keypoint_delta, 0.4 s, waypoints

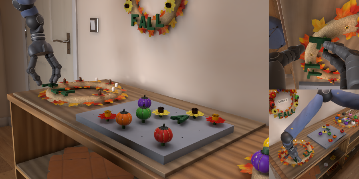R -389 281 1278, 19 97 -15, 71 -3 70, 45, tips 0 -35 177, 15 32 176, -15 33 178. Camera 372, 1 24 97, 100 -3 0

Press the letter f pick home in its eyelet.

R501512500495499493501501499t500501500i500503503m500500500
